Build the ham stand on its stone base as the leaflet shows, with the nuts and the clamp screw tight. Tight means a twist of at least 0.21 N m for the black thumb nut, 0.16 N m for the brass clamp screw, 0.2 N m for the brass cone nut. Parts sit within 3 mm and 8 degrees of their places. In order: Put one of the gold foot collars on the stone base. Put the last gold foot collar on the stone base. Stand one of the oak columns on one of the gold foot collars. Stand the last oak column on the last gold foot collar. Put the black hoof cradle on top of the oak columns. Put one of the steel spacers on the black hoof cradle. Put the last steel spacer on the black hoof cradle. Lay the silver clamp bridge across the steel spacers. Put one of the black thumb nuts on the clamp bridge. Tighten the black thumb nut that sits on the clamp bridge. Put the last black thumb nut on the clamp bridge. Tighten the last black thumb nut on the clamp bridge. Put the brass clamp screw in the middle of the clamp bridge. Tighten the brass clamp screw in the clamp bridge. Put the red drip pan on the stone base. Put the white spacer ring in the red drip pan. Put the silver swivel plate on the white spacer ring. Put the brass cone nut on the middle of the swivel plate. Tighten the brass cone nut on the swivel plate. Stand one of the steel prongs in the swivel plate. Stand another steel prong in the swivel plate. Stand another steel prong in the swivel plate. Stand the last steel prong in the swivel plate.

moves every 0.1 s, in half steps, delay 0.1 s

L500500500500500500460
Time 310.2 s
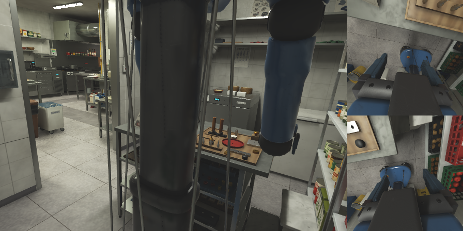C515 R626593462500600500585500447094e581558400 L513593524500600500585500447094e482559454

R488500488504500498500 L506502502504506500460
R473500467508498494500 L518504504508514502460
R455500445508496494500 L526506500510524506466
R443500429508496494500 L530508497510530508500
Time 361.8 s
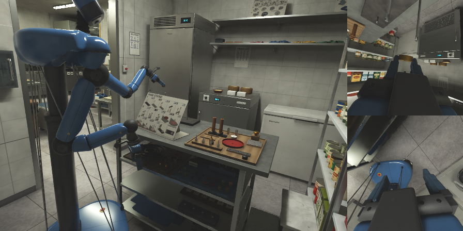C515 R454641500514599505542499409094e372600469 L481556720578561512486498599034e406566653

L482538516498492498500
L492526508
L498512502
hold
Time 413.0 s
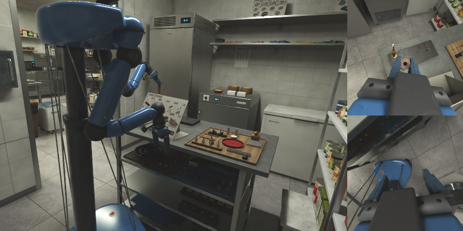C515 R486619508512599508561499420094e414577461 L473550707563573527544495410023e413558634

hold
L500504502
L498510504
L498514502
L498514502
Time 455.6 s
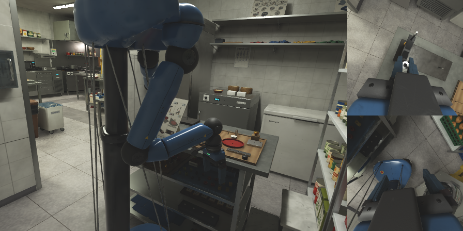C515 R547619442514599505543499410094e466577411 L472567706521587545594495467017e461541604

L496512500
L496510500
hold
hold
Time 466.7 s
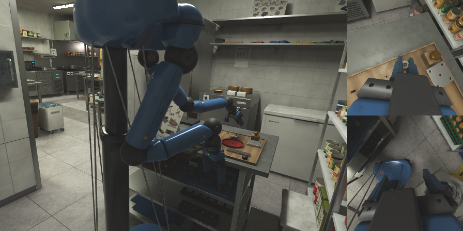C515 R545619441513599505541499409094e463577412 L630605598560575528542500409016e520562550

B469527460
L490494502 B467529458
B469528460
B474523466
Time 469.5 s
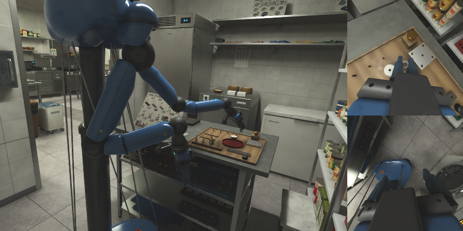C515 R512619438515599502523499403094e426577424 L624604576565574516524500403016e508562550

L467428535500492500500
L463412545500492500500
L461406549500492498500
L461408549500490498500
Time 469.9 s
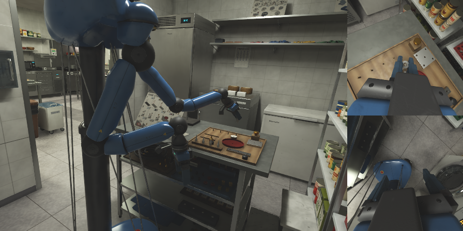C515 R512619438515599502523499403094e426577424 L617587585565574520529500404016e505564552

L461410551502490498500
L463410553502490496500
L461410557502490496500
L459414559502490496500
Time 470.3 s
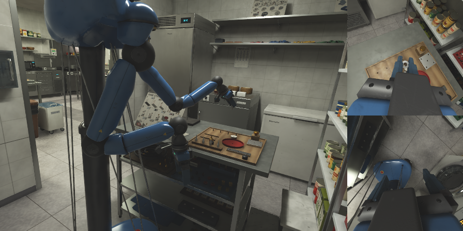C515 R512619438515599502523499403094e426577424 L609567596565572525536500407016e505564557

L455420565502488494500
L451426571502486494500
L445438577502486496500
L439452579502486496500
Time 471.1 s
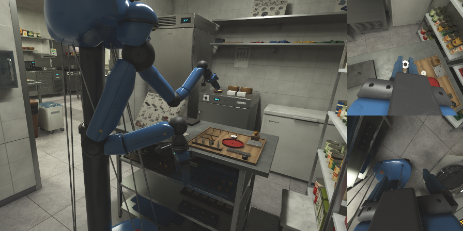C515 R512619438515599502523499403094e426577424 L584543629563567540554500416016e501560572

L426484585502484500500
L426488585502484500500
L424492585500484500500
L424496583500486502500
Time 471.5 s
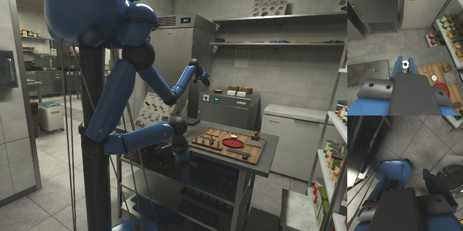C515 R512619438515599502523499403094e426577424 L568540648558566548564500423016e495560581

L422500581500486502500
L422504581498484502500
L422506581498484502500
L423508579498484502500
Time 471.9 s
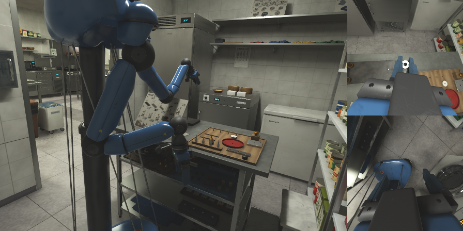C515 R512619438515599502523499403094e426577424 L551541666551568553572500431016e488558589

L421510577498484502500
L421514577498486504500
L421518577498486504500
L421518577496484502500
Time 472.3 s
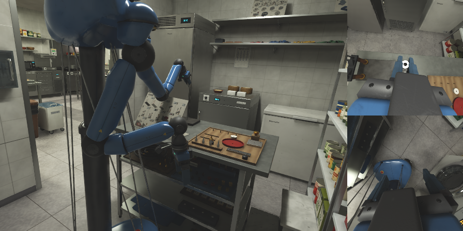C515 R512619438515599502523499403094e426577424 L533544684543570557579500439016e481556596

L421520575496484502500
L421522575496486504500
L423522575496486502500
L423522575498484502500
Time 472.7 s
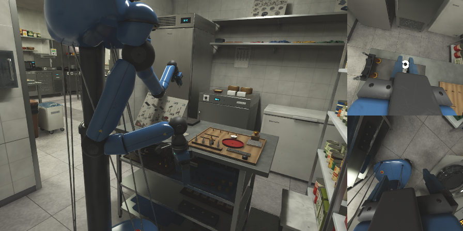C515 R512619438515599502523499403094e426577424 L516549701536573559586500448016e473552603

L423522577498484502500
L425524577498486502500
L427522575500486500500
L431520573500486500500
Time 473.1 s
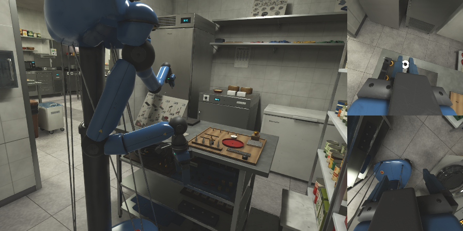C515 R512619438515599502523499403094e426577424 L499554718528574561591500458016e467546611

L443520563500488500500
L457520547500490500500
L473520528
L488518512502498502500
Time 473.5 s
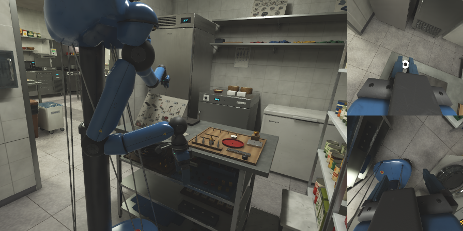C515 R512619438515599502523499403094e426577424 L487559730523575563594499466016e461537617

L496512502
hold
hold
hold
hold
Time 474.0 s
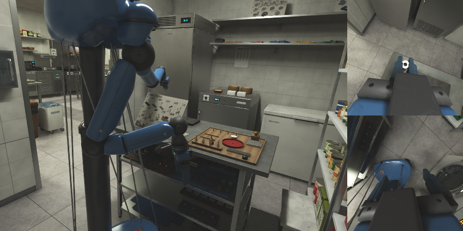C515 R512619438515599502523499403094e426577424 L486562731522574563594500466016e461536617

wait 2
L498502492498500494500
L498504484496500488500
L498508488
L498508494
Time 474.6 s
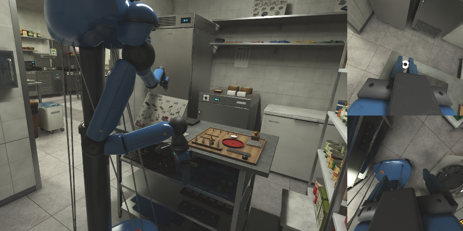C515 R512619438515599502523499403094e426577424 L486562730525574562594496467016e460538616

L500510498
L500508500
L502508500
L500508498
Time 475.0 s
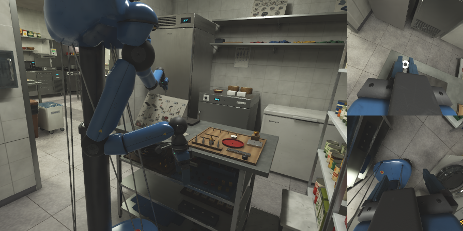C515 R512619438515599502523499403094e426577424 L486564729526574562594495466016e459540616

L500508498
hold
hold
hold
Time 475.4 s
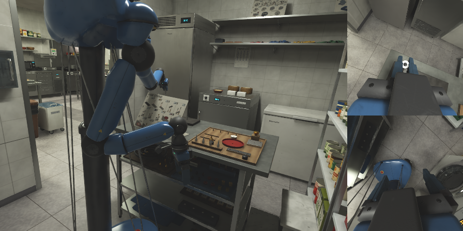C515 R512619438515599502523499403094e426577424 L486566729526574562594495466016e459540615

L498502500
L496508500
L496514500
L498514500
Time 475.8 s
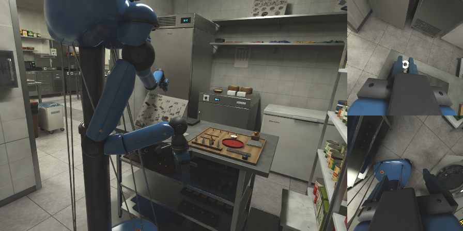C515 R512619438515599502523499403094e426577424 L486567729526574562594495466016e459540615

hold
L498502500
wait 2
L502504500500500504500
L504512498502500508500
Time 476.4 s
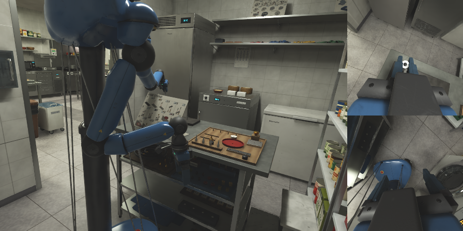C515 R512619438515599502523499403094e426577424 L486569729526574562594495466016e459541615

L504526498504500508500
L504538498
L502546500
L500548500
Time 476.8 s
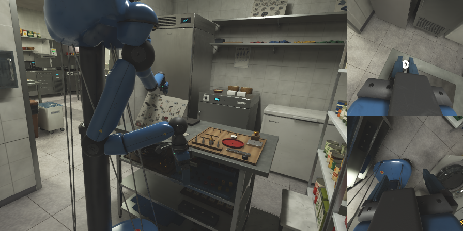C515 R512619438515599502523499403094e426577424 L486575729523574563594500466016e460543614

L500538498
L500524498
L500510500
hold
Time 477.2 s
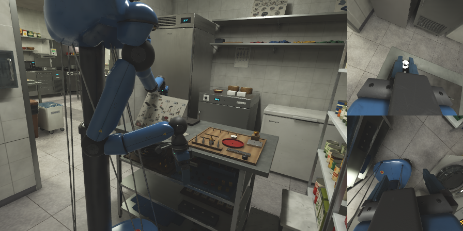C515 R512619438515599502523499403094e426577424 L486583729523574563594500466016e460544613

hold
L502500500500500500514
hold
hold
hold
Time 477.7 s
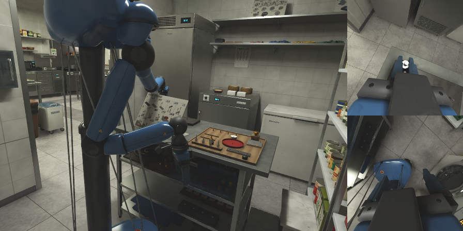C515 R512619438515599502523499403094e426577424 L486583729523574563594500466020e460544613

hold
hold
hold
hold
L498470498500500500514
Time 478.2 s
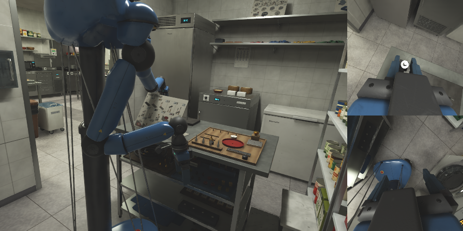C515 R512619438515599502523499403094e426577424 L487583729523574563594500466030e460544613

L500440498
L502422496
L508422486500502500500
L529444455498512502500
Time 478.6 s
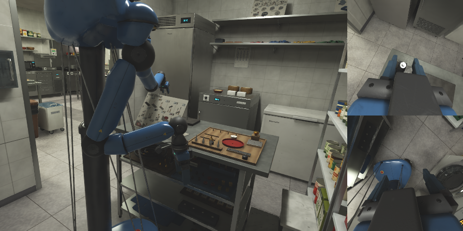C515 R512619438515599502523499403094e426577424 L487570728523574563594500466044e461543614

L549472423496520502500
L560486409498522502500
L560488407500524502500
L562488405498524502500
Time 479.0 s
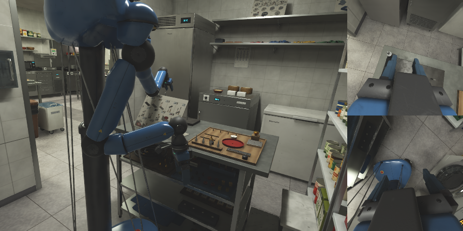C515 R512619438515599502523499403094e426577424 L497564712530575559589501453044e463551607

L562488407498524502500
L564488407500524502500
L564488407502524500500
L566486409502526500500
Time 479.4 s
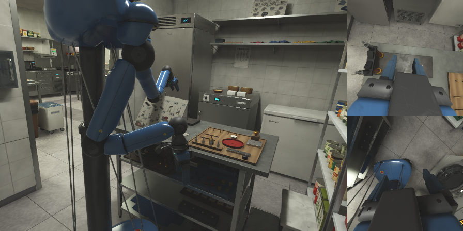C515 R512619438515599502523499403094e426577424 L510560691539575553579502439044e467560598

L566486409502526500500
L568488409502524500500
L568488409502524500500
L568490409502524500500
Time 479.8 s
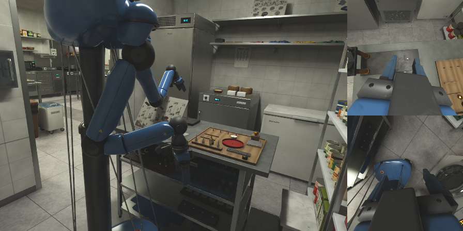C515 R512619438515599502523499403094e426577424 L525557671548574547567504425044e471566590

L568490409502524498500
L566490409502524498500
L566492409500524500500
L566494409500522500500
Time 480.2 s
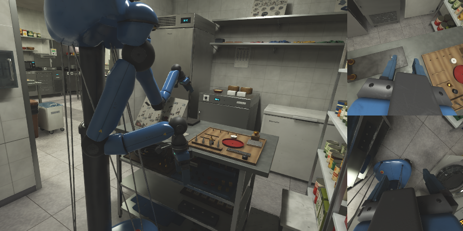C515 R512619438515599502523499403094e426577424 L539555651556573539552506415044e476569582

L564496409500522498500
L562498409500524498500
L562498407502524500500
L560502407500522500500
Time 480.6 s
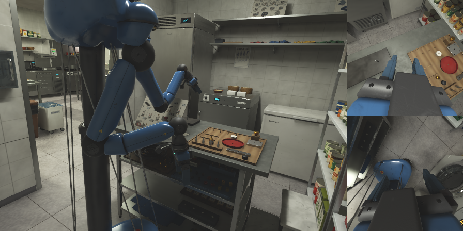C515 R512619438515599502523499403094e426577424 L553554631562573529537506407044e481571575

L558504405498522502500
L558506405500524502500
L556508405500524502500
L554510403498524504500
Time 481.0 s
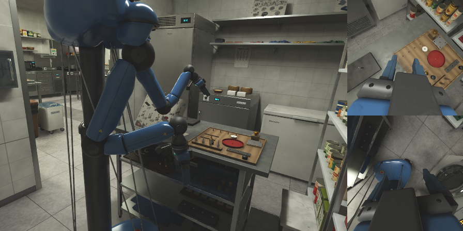C515 R512619438515599502523499403094e426577424 L566556610565573519520507402044e486572568

L554512403498524504500
L552516403498522504500
L550518403498522506500
L546520403498524506500
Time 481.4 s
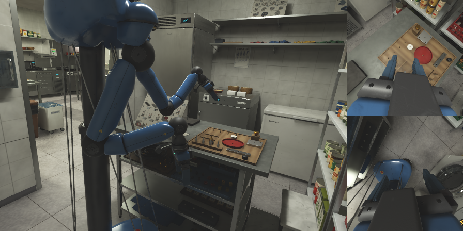C515 R512619438515599502523499403094e426577424 L577559588565576506503506400044e490572560

L544524403498524506500
L542532405500524508500
L538540407500524510500
L534552411498522512500
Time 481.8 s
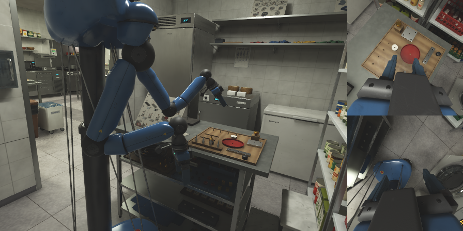C515 R512619438515599502523499403094e426577424 L587565567560580495484505401044e495572553

L530560415498522512500
L528564418500522510500
L527568420500520510500
L527572424500520508500
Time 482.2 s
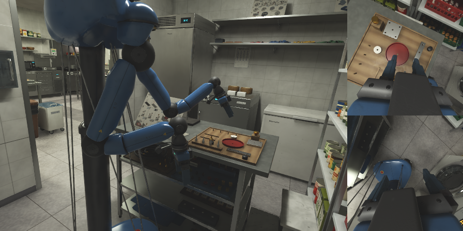C515 R512619438515599502523499403094e426577424 L594579548551585485468502405044e497571546

L527574426500520508500
L529574431500518506500
L531574433500518504500
L531576441500516502500
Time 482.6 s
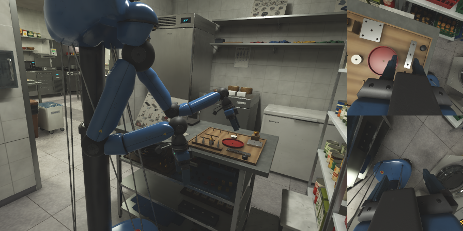C515 R512619438515599502523499403094e426577424 L600596532543588478455500411044e499570541

L527578452500512502500
L517572470500508500500
L508562486
L502546496
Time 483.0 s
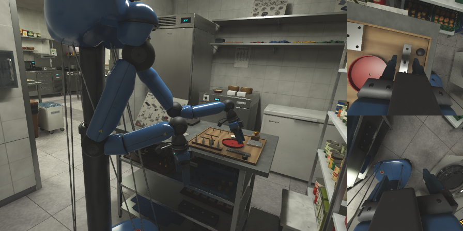C515 R512619438515599502523499403094e426577424 L605612523540588475447500415044e502568537

L500530500
L498514502500500500500
hold
hold
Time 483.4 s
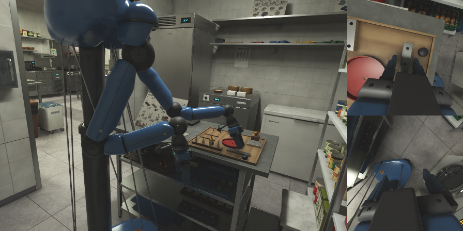C515 R512619438515599502523499403094e426577424 L605618523540588475447500415044e502569537

L500500500
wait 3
L494516498500502500500
L488532498502504500500
L490536498
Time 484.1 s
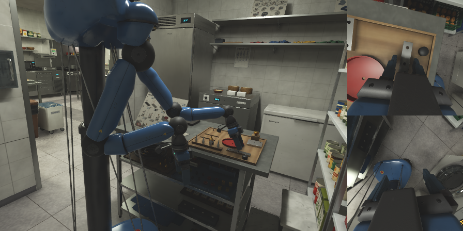C515 R512619438515599502523499403094e426577424 L604621522539588475446500416044e502569537

L498530500
L500520500
hold
hold
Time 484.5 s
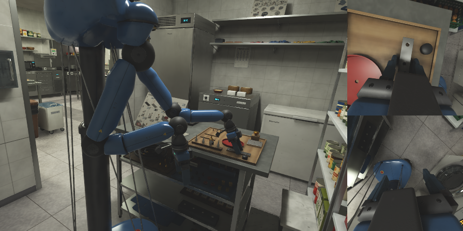C515 R512619438515599502523499403094e426577424 L604626522539588475446500416044e501570537

hold
L500498500500500500460
L500498500500500500460
L500500500500500500460
L500500502500500500464
hold
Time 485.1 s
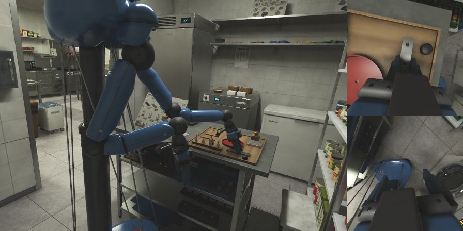C515 R512619438515599502523499403094e426577424 L604626522539588475446500416030e501569537

hold
hold
hold
L500472500
L498440504
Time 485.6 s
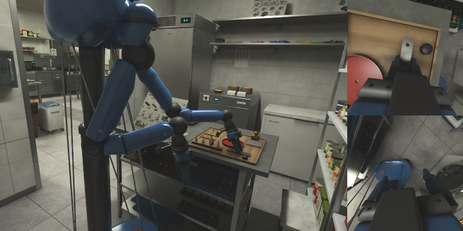C515 R512619438515599502523499403094e426577424 L603626522539589475446500416029e501569537

L490416516500496500500
L477408534500492498500
L467408549498490498500
L463416561498486498500
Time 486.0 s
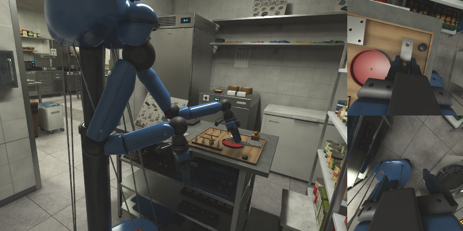C515 R512619438514599502523499403094e426577424 L600608528541588477449501414029e498571538

L463420565500484496500
L467418567500484496500
L469420569500484494500
L469422571500482492500
